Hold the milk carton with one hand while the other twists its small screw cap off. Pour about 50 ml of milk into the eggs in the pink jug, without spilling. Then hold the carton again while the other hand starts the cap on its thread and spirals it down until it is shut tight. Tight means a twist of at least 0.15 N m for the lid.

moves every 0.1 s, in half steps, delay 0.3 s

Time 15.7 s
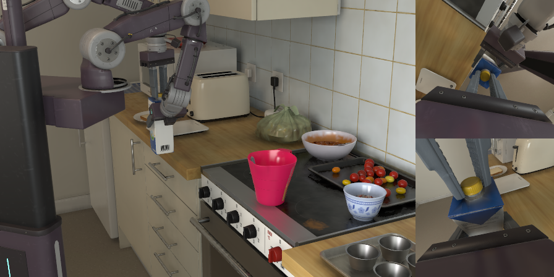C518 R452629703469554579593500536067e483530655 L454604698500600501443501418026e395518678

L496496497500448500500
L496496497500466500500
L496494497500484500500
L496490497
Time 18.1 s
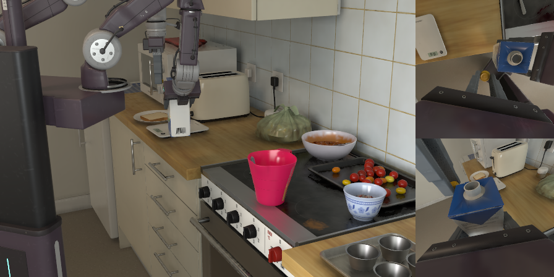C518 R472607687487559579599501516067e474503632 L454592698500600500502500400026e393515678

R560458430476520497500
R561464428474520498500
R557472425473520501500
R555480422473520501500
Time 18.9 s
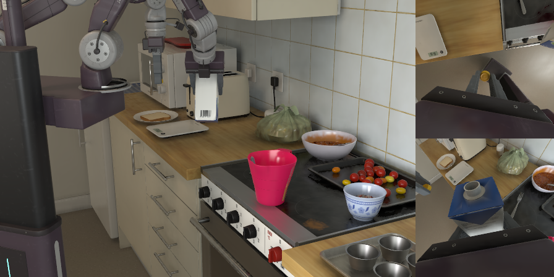C518 R497593656506583555599501486067e452487622 L454592698500600500502500400026e393515678

R542514411471520505500
R539520410472520507500
R537526409473520508500
R533530406473520508500
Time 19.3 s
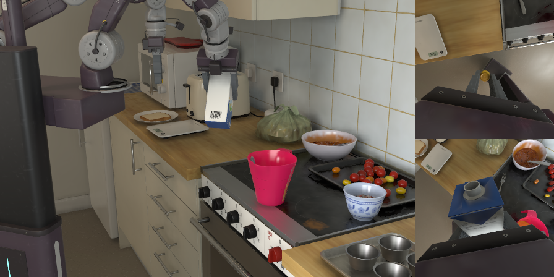C518 R507594638509593536596501472067e454488620 L454592698500600500502500400026e393515678

R530536406473520508500
R527542405472522511500
R523546405473522513500
R519548407475520512500
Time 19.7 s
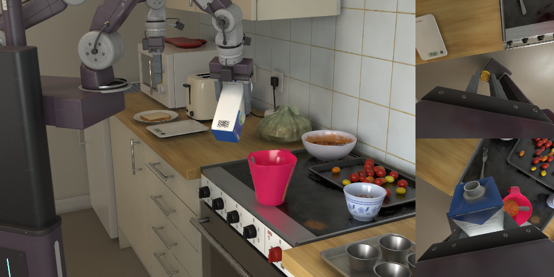C518 R515602618506598517591501458067e462493616 L454592698500600500502500400026e393515678

R516546413476518511500
R512542423478516510500
R508534436482512508500
R505526451485510506500
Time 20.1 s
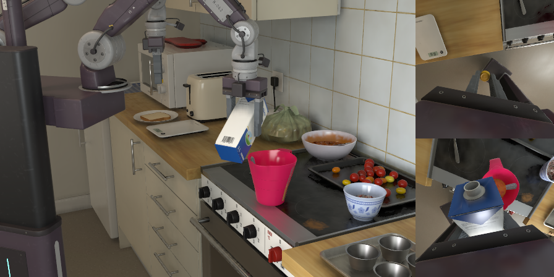C518 R520612598497600499583502445067e473503611 L454592697500600500502500400026e393515678

R501516470489506506500
R500508484
R499502494
R498498496497500499500
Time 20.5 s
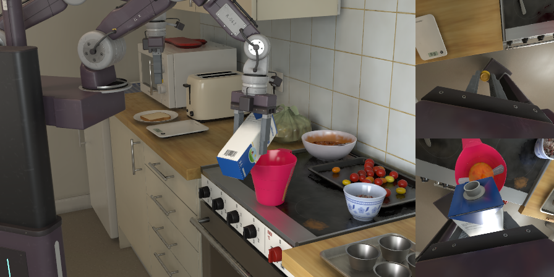C518 R521619588491599490579501439067e479511608 L454592697500600500502500400026e393515678

R497496499
hold
hold
hold
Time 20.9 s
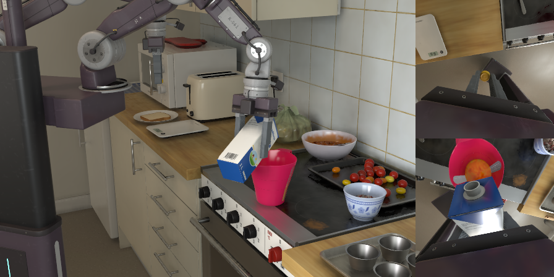C518 R522620586491599488579500439067e479512608 L454592697500600500502500400026e393515678

R496496502
R497496504 L496500502
hold
hold
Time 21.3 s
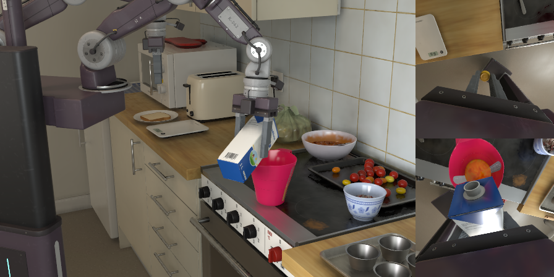C518 R522620587491599488579500439067e479512608 L454592697500600500502500400026e393515678

R496496500
hold
R496496497496500505500
R494496494489500509500
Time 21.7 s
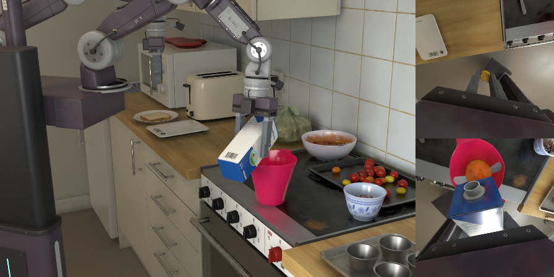C518 R522620587491599488579500439067e479512608 L454592698500600500502500400026e393515678

R492500490483500511500
R491500487481500515500
R491502487479500516500
R491506489479500516500
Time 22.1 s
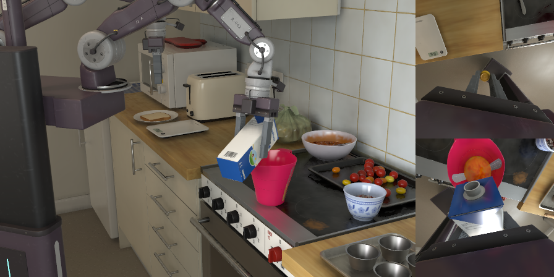C518 R521620586486597482579500438067e481514610 L454592698500600500502500400026e393515678

R491508489481500515500
R493508492482500512500
R494504497486500508500
hold
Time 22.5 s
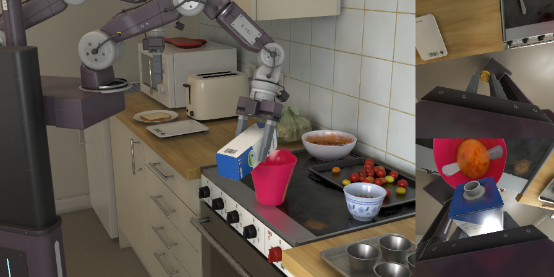C518 R520622583474591468579501438067e486522613 L454592698500600500502500400026e393515678

hold
hold
hold
hold
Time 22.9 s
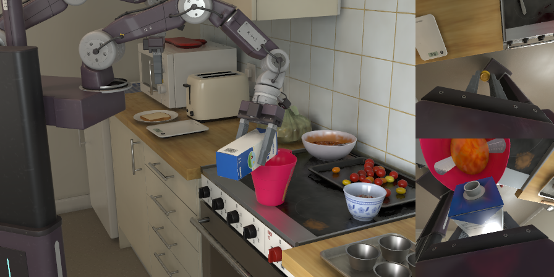C518 R520623582471588463579499438067e488524615 L454592698500600500502500400026e393515678

hold
hold
hold
hold
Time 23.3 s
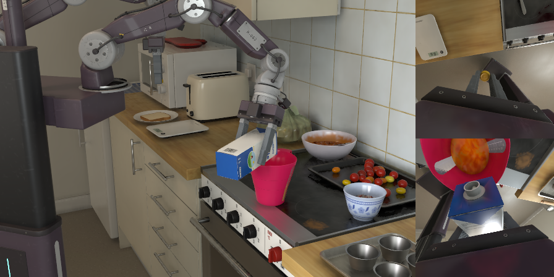C518 R520623582471588463579500438067e488524615 L454592698500600500502500400026e393515678

hold
hold
hold
hold
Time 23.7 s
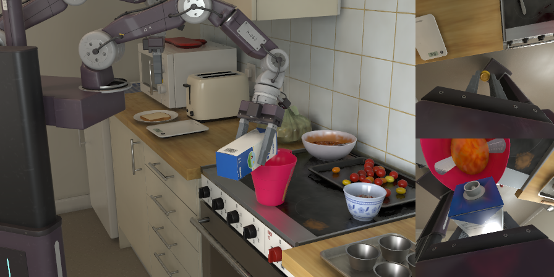C518 R520623582471588463579500438067e488524615 L454592698500600500502500400026e393515678

R497494499497500504500
R496494497492500507500
R495492498490500508500
R496492500490500508500
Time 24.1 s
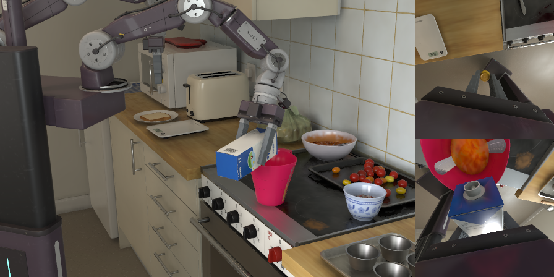C518 R520623582470588462579500438067e488525615 L454592698500600500502500400026e393515678

R496492500492500507500
R496490500493500504500
R497490499495500503500
R496492500496500502500
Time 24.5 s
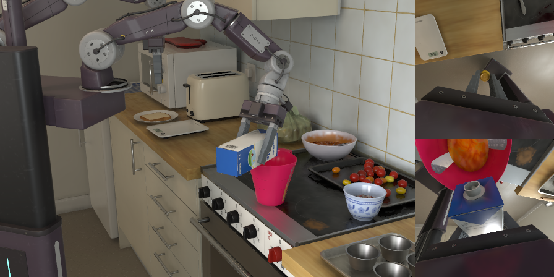C518 R519622582466583457578500438067e489529617 L454592698500600500502500400026e393515678

hold
hold
R497496499
hold
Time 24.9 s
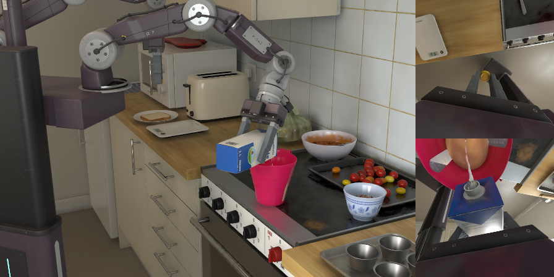C518 R519621582464582454578500438067e490530618 L454592698500600500502500400026e393515678

hold
hold
hold
hold
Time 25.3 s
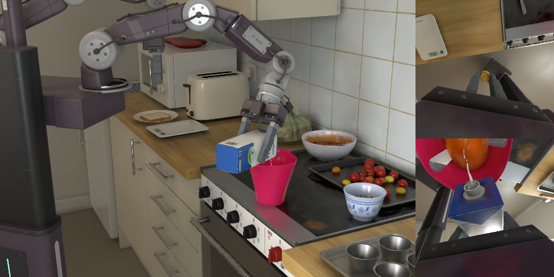C518 R519621582464582455578500438067e490530618 L454592698500600500502500400026e393515678

hold
hold
hold
hold
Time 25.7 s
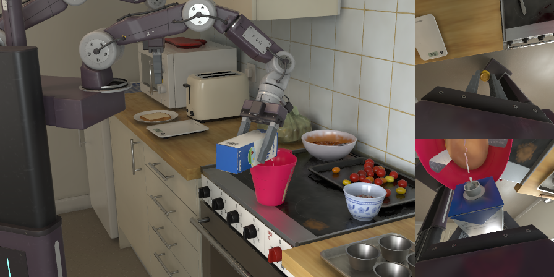C518 R519621582464582455578500438067e490530618 L454592698500600500502500400026e393515678

hold
R496496502498500501500
R496494500
R497492499497500504500
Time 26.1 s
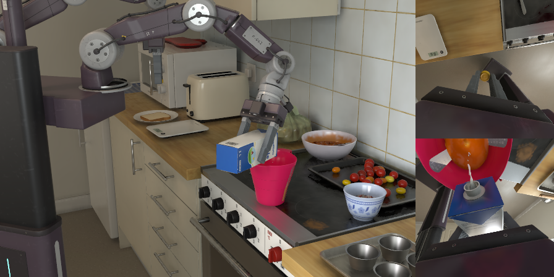C518 R519621582464582455578500438067e490530618 L454592698500600500502500400026e393515678

R497490499496500505500
R496492500495500503500
hold
hold
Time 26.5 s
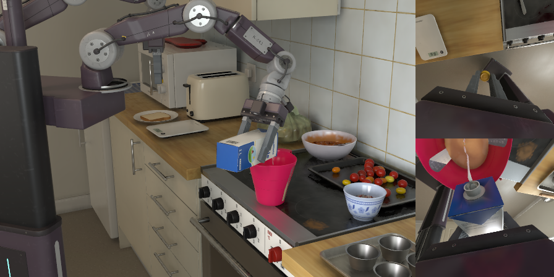C518 R519620582462580453578500438067e490531619 L454592698500600500502500400026e393515678

hold
hold
hold
hold
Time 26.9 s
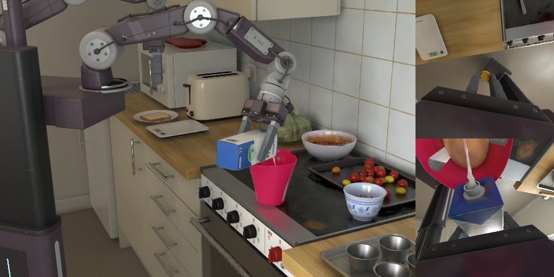C518 R519620582462579452578500438067e491532619 L454592698500600500502500400026e393515678

R495496498
hold
hold
hold
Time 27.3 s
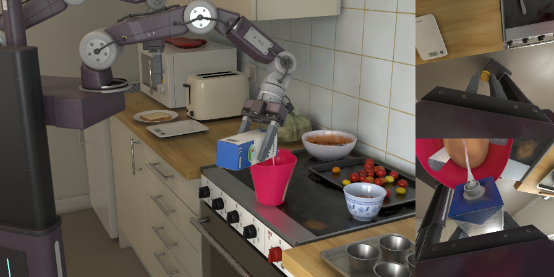C518 R519620582462579452578500438067e490531619 L454592698500600500502500400026e393515678

hold
hold
hold
hold
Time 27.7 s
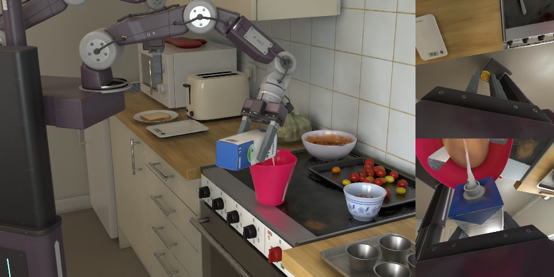C518 R519620582462579452578500438067e490531619 L454592698500600500502500400026e393515678

hold
hold
hold
hold
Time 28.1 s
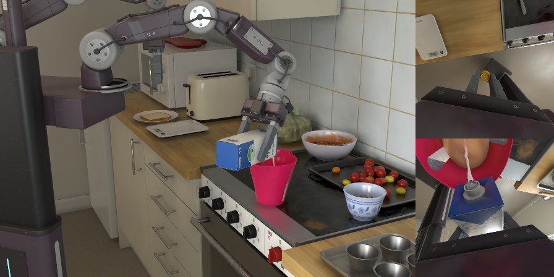C518 R519620582462579452578500438067e490531619 L454592698500600500502500400026e393515678

hold
R498496501498500501500
hold
hold
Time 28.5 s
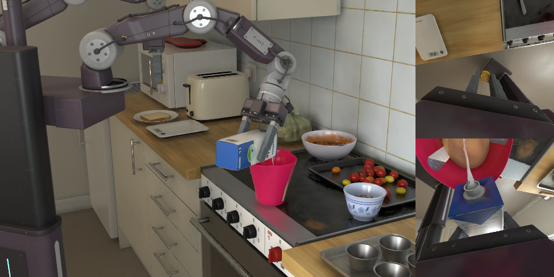C518 R519620582462579452578500438067e490531619 L454592698500600500502500400026e393515678

R496496500
hold
R497502499508500493500
R498510501515500490500
